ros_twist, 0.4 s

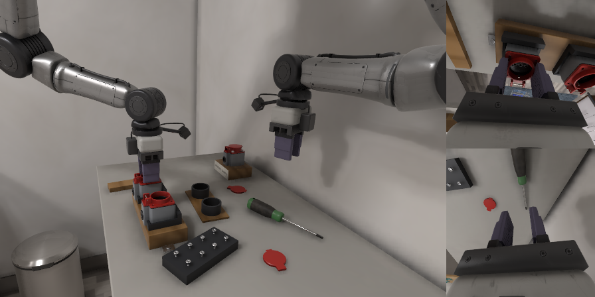R 261 -221 184, 0 0 -100, 94 -34 0, 30. L 196 103 98, 0 0 -100, -71 -70 -1, 41. Base. Camera -353 -271 372, 91 30 -30, 33 -94 4

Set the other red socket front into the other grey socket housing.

right_twist: {linear: {x: 0.000, y: 0.000, z: 0.000}, angular: {x: 0.00, y: 0.00, z: 0.00}}
right_gripper: {position: 0.030}
left_twist: {linear: {x: 0.002, y: 0.002, z: 0.001}, angular: {x: 0.00, y: 0.00, z: 0.00}}
left_gripper: {position: 0.056}
cmd_vel: {linear: {x: 0.000, y: 0.000}, angular: {z: 0.000}}
